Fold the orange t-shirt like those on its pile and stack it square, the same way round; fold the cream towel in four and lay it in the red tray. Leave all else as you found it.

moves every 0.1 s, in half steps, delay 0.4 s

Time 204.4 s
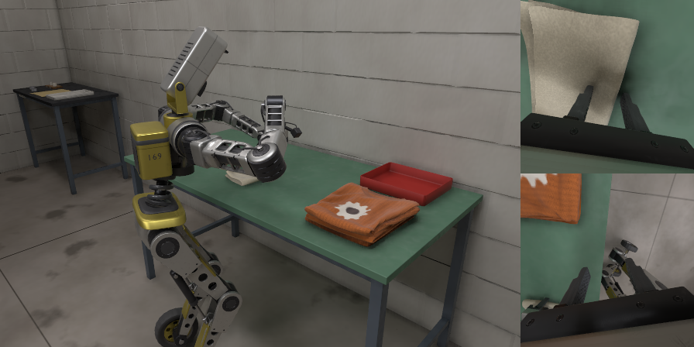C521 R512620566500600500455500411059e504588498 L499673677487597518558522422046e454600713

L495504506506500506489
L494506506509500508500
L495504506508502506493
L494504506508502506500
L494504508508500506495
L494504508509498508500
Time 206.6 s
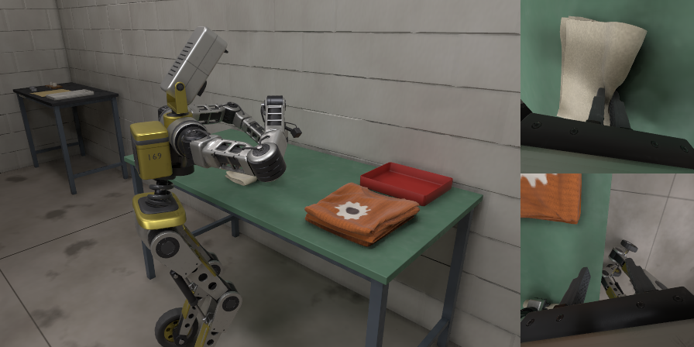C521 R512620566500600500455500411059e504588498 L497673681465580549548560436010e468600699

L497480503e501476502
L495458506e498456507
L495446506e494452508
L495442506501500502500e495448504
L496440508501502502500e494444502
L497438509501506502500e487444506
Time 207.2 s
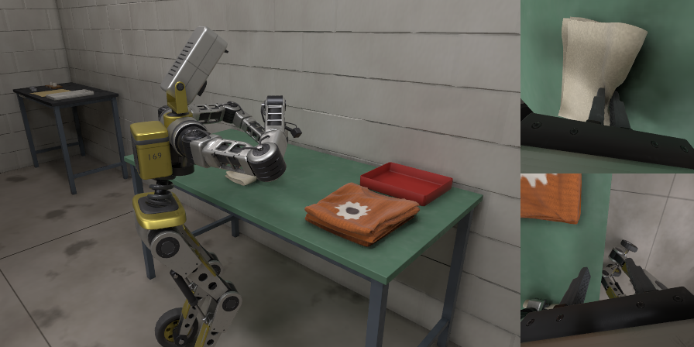C521 R512620566500600500455500411059e504588498 L497671681465580549547560436009e468598699

L497438511500508500500e485442505
L498440513500506500500e484444503
L496446514501506502500e484456503
L497450511501508502500
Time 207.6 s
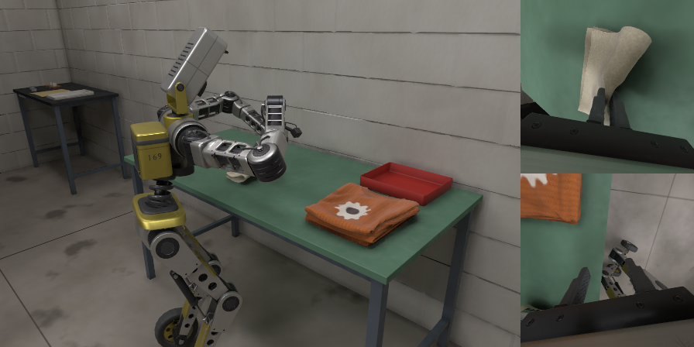C521 R512620566500600500455500411059e504588498 L496659683465580549547560435009e466587701

L502458512503514501500
L504462513502520499500
L509468516500526500500
L512470519501528502500
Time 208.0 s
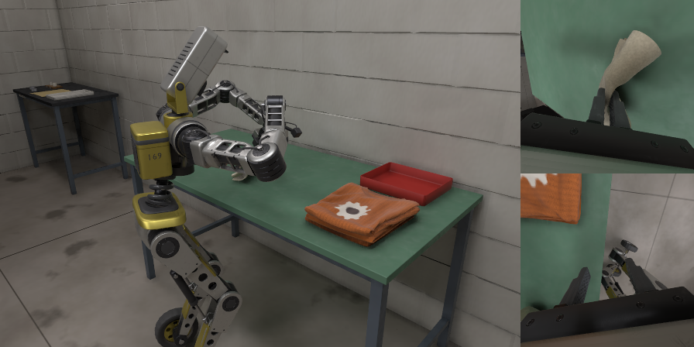C521 R512620566500600500455500411059e504588498 L495646685468580550543560432009e463575702

L515470520501528502500
L519472519501528502500
L521474521500528500500
L521476521500528500500
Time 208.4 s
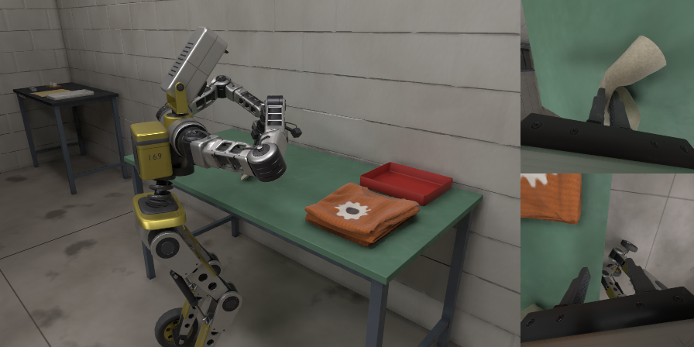C521 R512620566500600500455500411059e504588498 L496638688475580554534560427009e459571704

L523478520500530500500
L526482521500530500500
L527486519500528500500
L526488517502528499500
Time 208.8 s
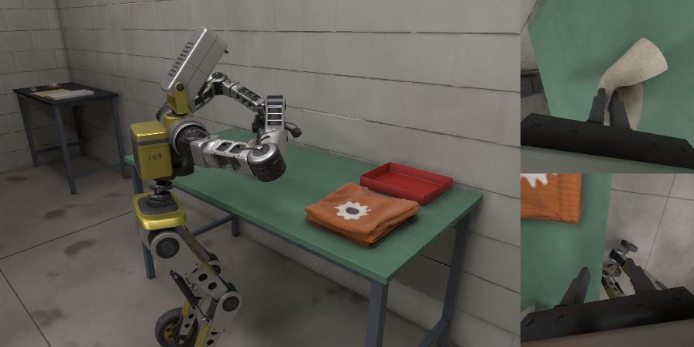C521 R512620566500600500455500411059e504588498 L500632692486580559518560422009e455567706

L526490515502528499500e485490507
L526492515501528502500
L526494515501528502500
L526496515500528500500
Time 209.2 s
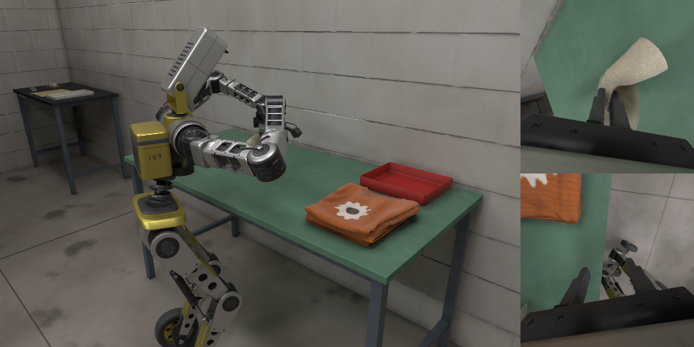C521 R512620566500600500455500411059e504588498 L505628697499580560502560420009e452566708

L526494515500528500500e484510516
L528494514500528500500
L530496514500528500500
L530496514500528500500
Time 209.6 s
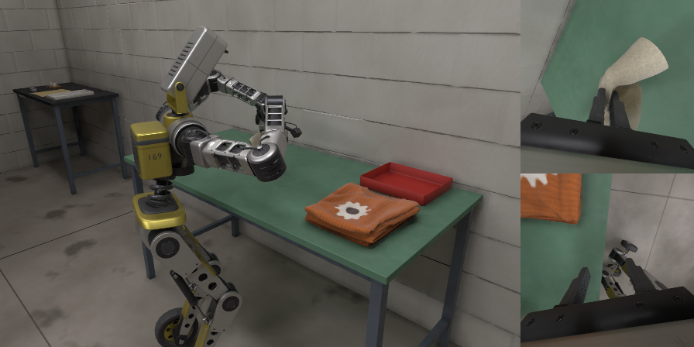C521 R512620566500600500455500411059e504588498 L511626700511580559485560422009e449565710

L530496514500528500500
L530498514500530500500
L530498514502530499500
L530498514502528499500
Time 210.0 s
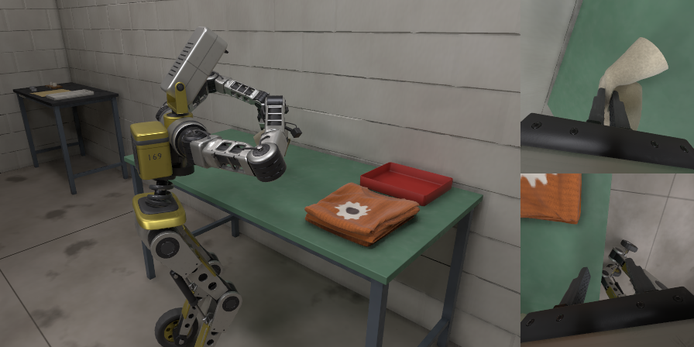C521 R512620566500600500455500411059e504588498 L517625703523580556470560426009e446567713

L531498513500528500500
L529498512501526502500
L519498507500516500500
L507500502500506500500
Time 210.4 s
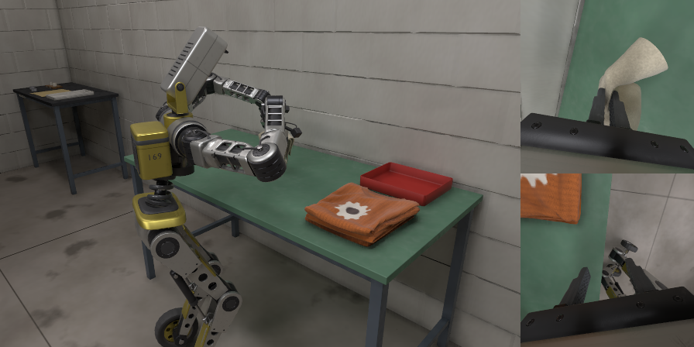C521 R512620566500600500455500411059e504588498 L523625706534580550455560434009e443569715

hold
hold
hold
hold
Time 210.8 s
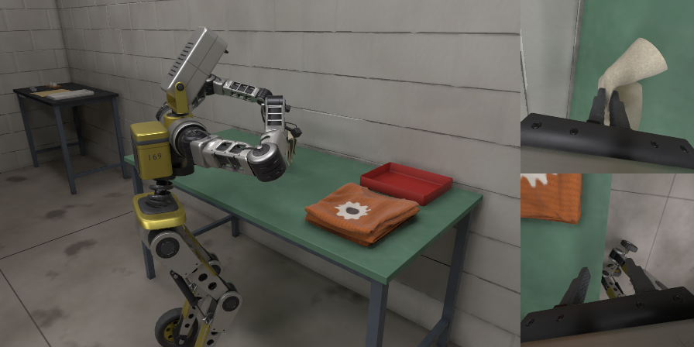C521 R512620566500600500455500411059e504588498 L529624708542580543445560442009e442570716

hold
hold
hold
hold
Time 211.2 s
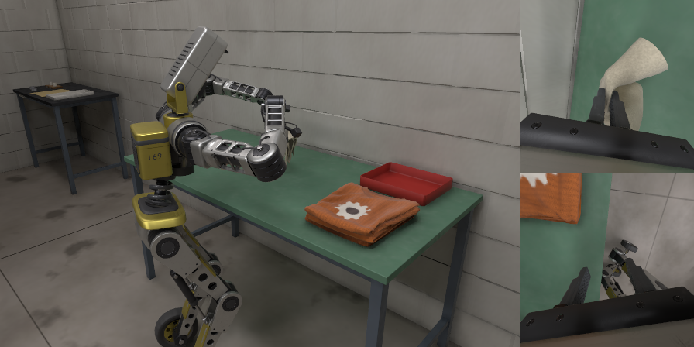C521 R512620566500600500455500411059e504588498 L529625709542580543445560442009e442570716

hold
hold
hold
hold
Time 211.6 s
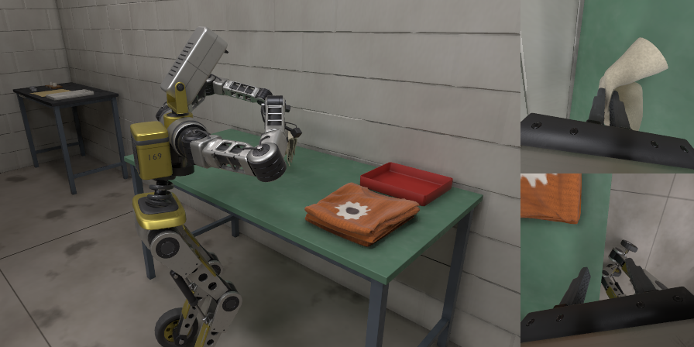C521 R512620566500600500455500411059e504588498 L529625709542580543445560442009e442570716

hold
hold
hold
hold
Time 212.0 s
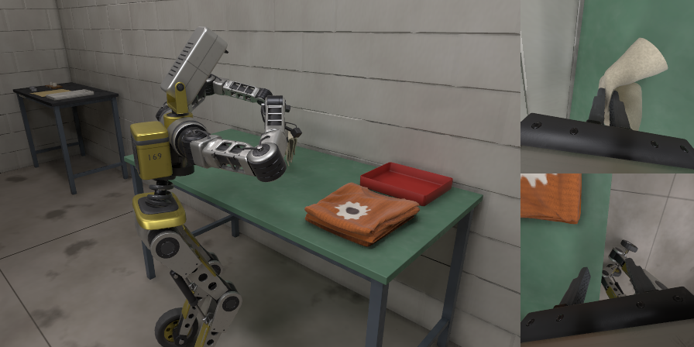C521 R512620566500600500455500411059e504588498 L529625709542580543445560442009e442570716

hold
hold
hold
hold
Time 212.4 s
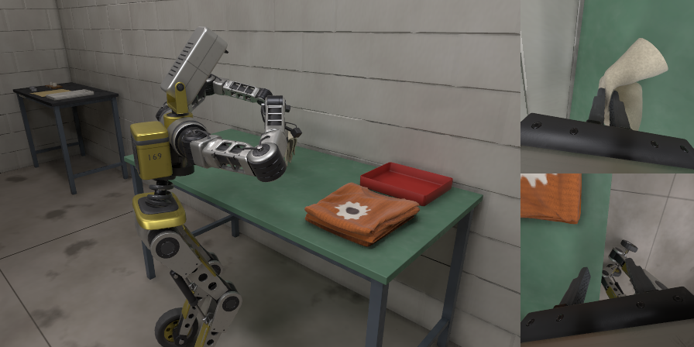C521 R512620566500600500455500411059e504588498 L529625709542580543445560442009e442570716

hold
hold
hold
hold
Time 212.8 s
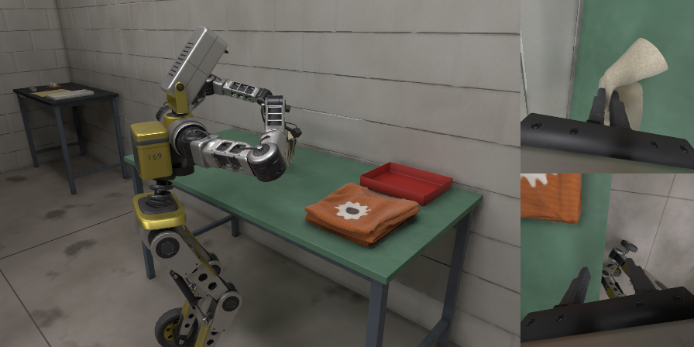C521 R512620566500600500455500411059e504588498 L529625709542580543445560442009e442570716

hold
hold
hold
hold
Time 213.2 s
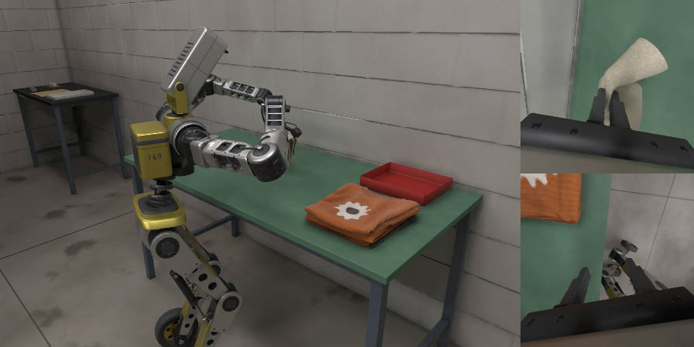C521 R512620566500600500455500411059e504588498 L529625709542580543445560442009e442570716

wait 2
L503474503504504499500
L506450506505504496500e492480496
L509440508505504496500e492474494
L509446508505502496500
L506466505505502496500
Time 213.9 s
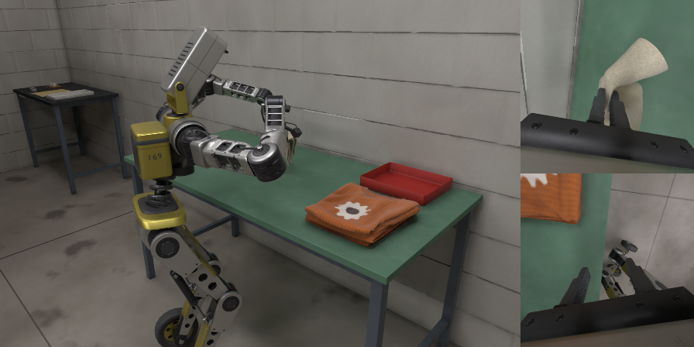C521 R512620566500600500455500411059e504588498 L529624709542580543445560443009e442570716

L501488502
hold
hold
hold
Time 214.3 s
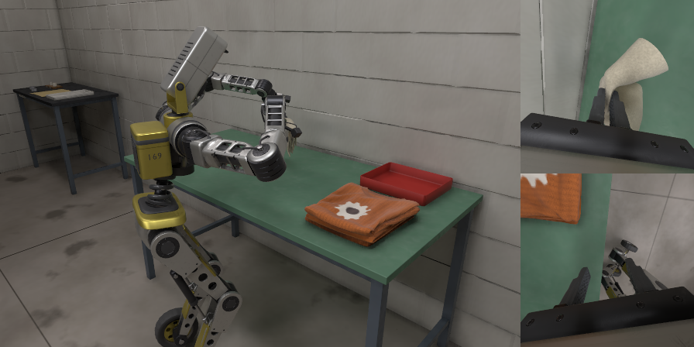C521 R512620566500600500455500411059e504588498 L531613710545577545446564445009e440566715

hold
L499500503
L499500503500500500500 B500500499
R499500498500502500500 B500500498
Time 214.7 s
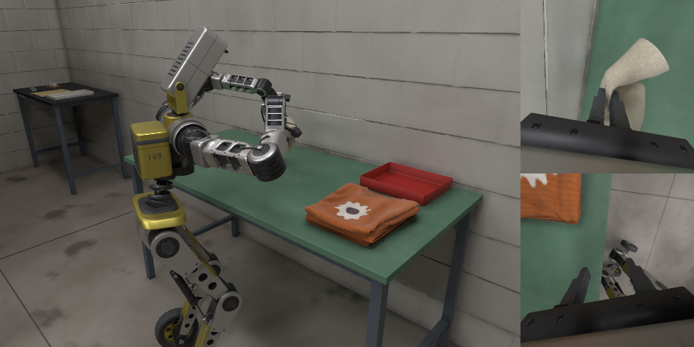C521 R512620566500600500455500411059e504588498 L531612710546576545446565446009e440566716

L498500501 B500500497
R499500496 L497500503 B500500496
L497498505 B500500496
R499500498 L495498506502500499500 B499500495
